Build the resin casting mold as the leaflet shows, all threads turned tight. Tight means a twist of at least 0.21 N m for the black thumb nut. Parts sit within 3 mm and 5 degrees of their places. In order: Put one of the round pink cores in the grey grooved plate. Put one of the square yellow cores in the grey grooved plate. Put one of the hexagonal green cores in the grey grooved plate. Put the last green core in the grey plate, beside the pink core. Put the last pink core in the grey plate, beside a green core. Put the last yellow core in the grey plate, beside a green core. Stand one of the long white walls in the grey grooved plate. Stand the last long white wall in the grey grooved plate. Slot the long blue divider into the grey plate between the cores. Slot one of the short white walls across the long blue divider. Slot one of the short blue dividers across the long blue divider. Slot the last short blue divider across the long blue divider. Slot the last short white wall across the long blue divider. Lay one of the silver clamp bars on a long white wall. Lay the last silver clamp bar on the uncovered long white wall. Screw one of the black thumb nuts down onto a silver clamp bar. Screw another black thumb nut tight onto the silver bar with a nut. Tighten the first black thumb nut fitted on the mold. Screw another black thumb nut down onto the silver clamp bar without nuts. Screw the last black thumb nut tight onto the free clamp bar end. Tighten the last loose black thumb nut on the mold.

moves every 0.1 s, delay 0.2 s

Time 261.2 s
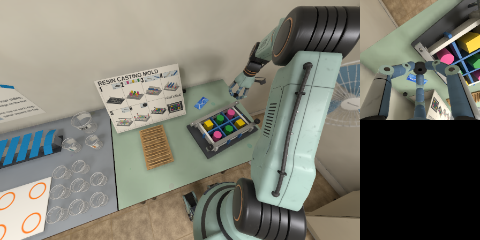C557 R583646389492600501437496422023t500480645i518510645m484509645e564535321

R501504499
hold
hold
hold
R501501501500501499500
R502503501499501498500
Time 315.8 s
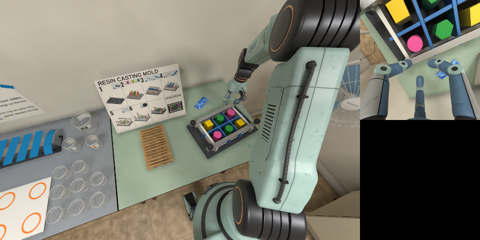C557 R574646382499600499403499525040t500472647i524514647m476514647e558530317

R523505513501454499500
R517511510501466499500
R510515506501480500500
R504510502501490500500
R501504500
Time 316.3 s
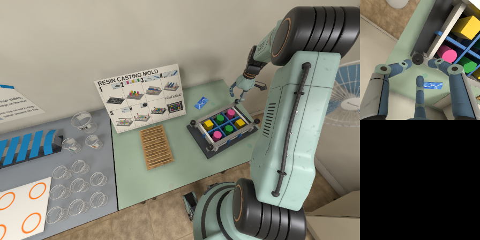C557 R585649389500600500414500449040t500472647i524514647m476514647e564536322

R500500500
hold
hold
R501500499499509500500
R503501498499516500500
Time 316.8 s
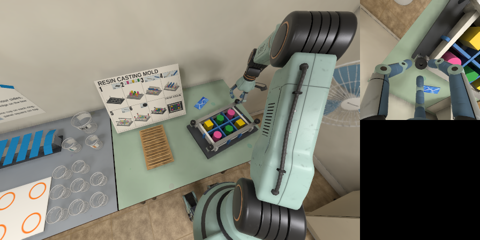C557 R586651389500600500417500444040t500472647i524514647m476514647e564537323

R503504498500513500500
R501507498500508500500
R500509499
R500509500500501500500t500506500i495497500m505497500
hold
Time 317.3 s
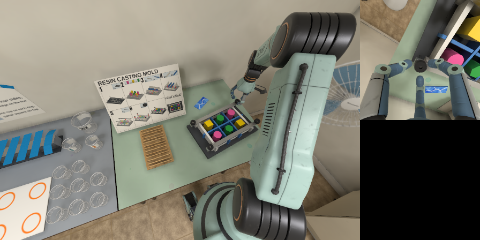C557 R587654388500600500408500461040t500472647i524514647m476514647e565538323

R500502500t500506500
R500500500t500504500i496498500m505497500
Rt500505498i495497498m505497498
Rt500502500i498499500m503499500
Rt500505498i494497498m505497498
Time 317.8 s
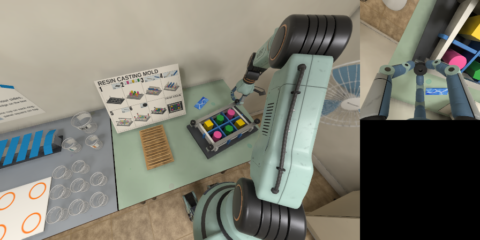C557 R587655388500600500408500461025t500480647i518510647m482510647e565539324

Rt500508497i490495496m509495496
Ri489494495m510494495
Rt500506497i492495496m507496496
Rt500505498i493496497m506497497
Rt500504498i494497497m505497498
hold
R500500500500504500500t500507497i491495495m508495496
R500500500500524500500t500512495i484491492m515491492
R500499500500545499500t500515493i481490490m518490490
R500499500499555499500t500513494i482493491m515489491
R500499500499557500500i481494491
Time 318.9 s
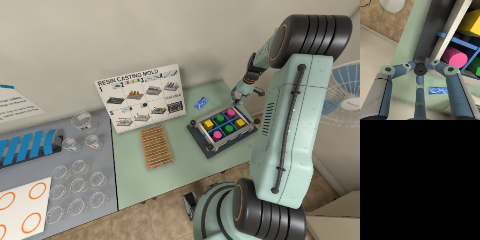C557 R587655388500600500401500485023t500481646i518508646m484511646e565538324

R500499501500557500500
R500499501500557499500m513488492
R500499501500556499500t500514493i478494489m515486490
R500499501500557500500t500516492i475493487m517485488
R500499501500558500500t500518491i473492485m519484487
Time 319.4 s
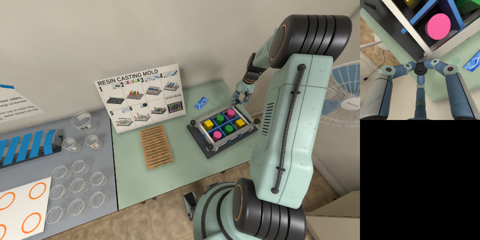C557 R587655388500600499439501580022t500481646i519507646m484511646e565539324

R501499501500557500500
R501499502500557499500i474493486
R501499502500557499500
R501499501500558500500
R502499501500558500500
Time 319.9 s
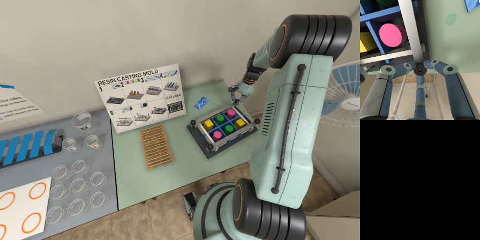C557 R587656388500600499541500591022t500481646i518507646m484510646e565539324

R502499501500557499500i473495486m519484487
R502499501500554499500
R502499501500534500500i472498486m518481487
R502499501500512500500
hold
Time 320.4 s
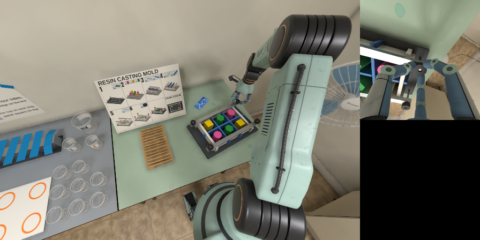C557 R587656388500600500599500513022t500481646i518505646m485512646e565539324

Ri472501486m517479486
R502499500500503500500
R502499500500512500500i471502486m517477486
R502499500500521499500
R502499500500516499500
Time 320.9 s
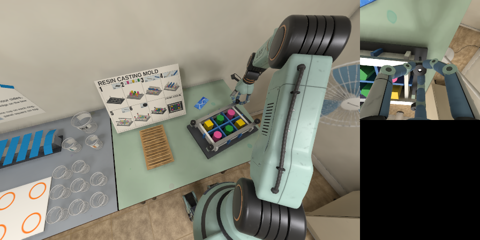C557 R587656388499600499600501505022t500481646i518505645m485512646e565539324

Rt501518491i471504486m516476486
hold
hold
R502499499500513500500t501518491i471505486m516475485
R502499499500522500500
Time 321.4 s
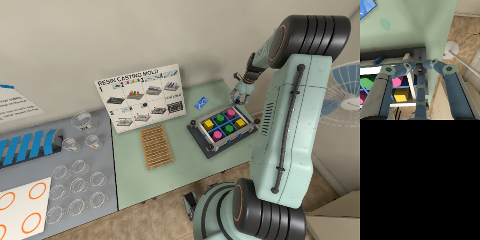C557 R587656388500600499599500489022t500481646i518505645m484512646e565539324

R502499500500517500500t501518491m515474485
hold
R501499499
Rt501518491i472505487m515473485
Rt501514493i478501490m514480488
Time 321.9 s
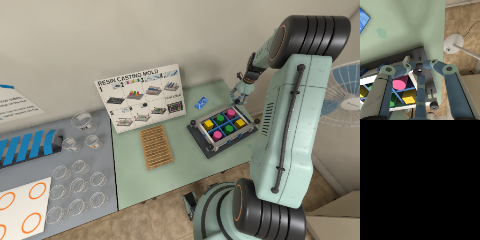C557 R587656388500600499595500468022t500481646i518505645m484512646e565539324

Rt500505498i493500498m505493497
Rt500499500i501501500m499500500
Rt500497500i502503500m497501500
Rt500495500i503504500m495502500
Rt500494499i504507500m493501500
Rt500494500i504508501m495500501
Rt500497500i502506501m497499500
hold
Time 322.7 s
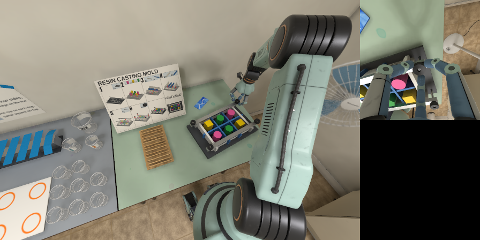C557 R587655388500600499595500467034t500475646i522508646m479515646e565539324

hold
R500493500
R500484499
R499471494
R497460488t500494500i505503500m494503500
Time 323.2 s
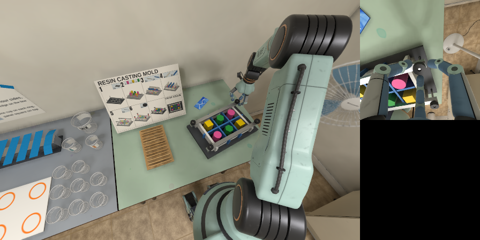C557 R587653388500600500595500467038t500473646i524513647m477514646e564537323

R493454477
R491456469500500500500
R492466472i502502500
R495480481
R498491492
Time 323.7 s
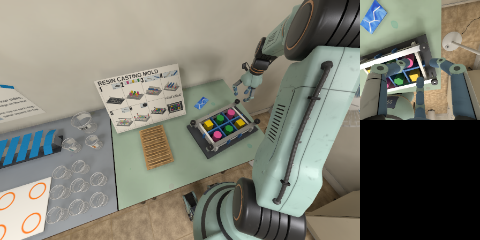C557 R584631378500600501595500467049t500467646i528516647m472516646e560521307

hold
R500500500
hold
hold
hold
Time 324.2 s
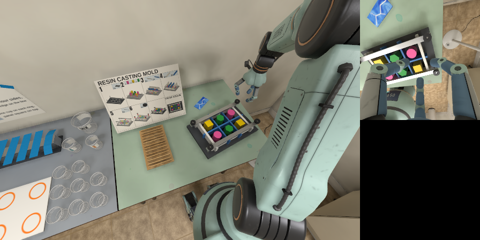C557 R583628374500600500595500467050t500467646i528517647m471517646e559519304

hold
hold
hold
hold
hold
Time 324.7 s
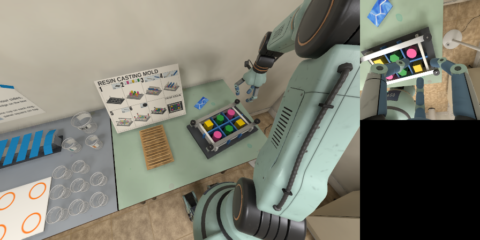C557 R583628374500600500595500467050t500467646i528517647m471517646e559519304

hold
hold
hold
hold
hold
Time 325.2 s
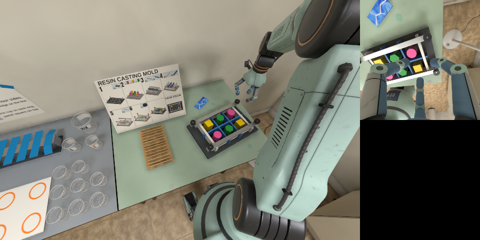C557 R583628374500600500595500467050t500467646i528517647m471517646e559519304

done
